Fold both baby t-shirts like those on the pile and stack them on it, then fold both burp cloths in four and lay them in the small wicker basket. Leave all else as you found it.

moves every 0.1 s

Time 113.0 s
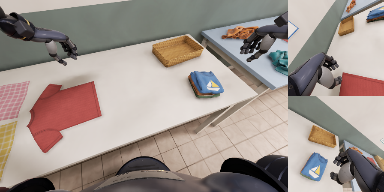C555 R602568347500600507500493600029t515525624i521569625m504569625r487569622l472571609e639549253 L425574349500600500450500413030t515476624i521431625m504431625r487431622l472428609e369544264 E495555

B503500515
B505500528
R498500501 B507500541
R497500501 L497501500 B509500552
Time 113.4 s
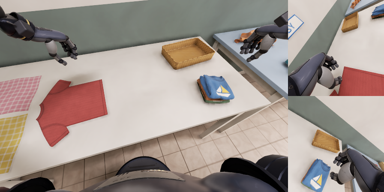C555 R601568347500600507500493600029t515525624i521569625m504569625r487569622l472571609e640549250 L425574349500600500450500413030t515476624i521431625m504431625r487431622l472428609e370544267 E495555

B511501561
R499499501500499500500 L499500499 B512501567
R499499501 B513501571
B514501573
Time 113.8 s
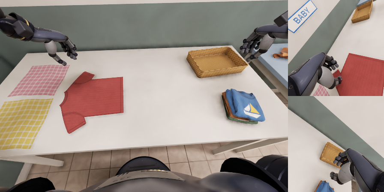C555 R601568347500600507499493600029t515525624i521569625m504569625r487569622l472571609e640549249 L425574348500600500451500413030t515476624i521431625m504431625r487431622l472428609e370544267 E495555

B514501573
L499500500 B513501570
B512501565
B510501557
